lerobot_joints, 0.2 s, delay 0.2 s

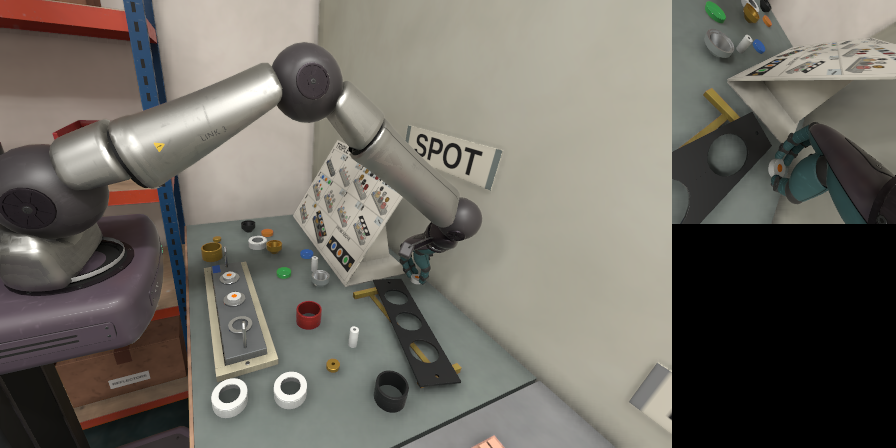R joints 6 66 -7 60 -126 -61 42, 693 10 51, 27 0 -96, -4 100 -2, 20, tips 15 28 124, 24 63 126, 6 63 125, -9 40 58, -21 39 53. Torso joints 701. Base. Camera 227 -474 472, 40 81 -43, 91 -41 7
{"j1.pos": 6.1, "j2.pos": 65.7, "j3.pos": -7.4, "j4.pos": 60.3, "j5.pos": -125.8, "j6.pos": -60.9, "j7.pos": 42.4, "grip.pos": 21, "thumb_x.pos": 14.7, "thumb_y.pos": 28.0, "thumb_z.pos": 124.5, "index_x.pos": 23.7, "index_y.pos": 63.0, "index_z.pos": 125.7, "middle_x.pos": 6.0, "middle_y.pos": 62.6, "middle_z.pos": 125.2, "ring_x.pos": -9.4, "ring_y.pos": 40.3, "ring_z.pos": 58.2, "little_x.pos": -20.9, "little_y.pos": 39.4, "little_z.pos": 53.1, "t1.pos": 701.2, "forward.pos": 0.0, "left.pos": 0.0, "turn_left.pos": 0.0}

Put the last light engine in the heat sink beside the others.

{"j1.pos": 5.8, "j2.pos": 46.1, "j3.pos": -6.5, "j4.pos": 92.6, "j5.pos": -114.3, "j6.pos": -43.8, "j7.pos": 39.4, "grip.pos": 6, "thumb_x.pos": 16.7, "thumb_y.pos": 42.6, "thumb_z.pos": 120.5, "index_x.pos": 22.8, "index_y.pos": 55.1, "index_z.pos": 123.6, "middle_x.pos": 5.8, "middle_y.pos": 56.9, "middle_z.pos": 123.1, "ring_x.pos": -10.3, "ring_y.pos": 41.5, "ring_z.pos": 56.9, "little_x.pos": -20.7, "little_y.pos": 39.9, "little_z.pos": 51.8, "t1.pos": 701.2, "forward.pos": 0.1, "left.pos": 0.0, "turn_left.pos": 0.0}
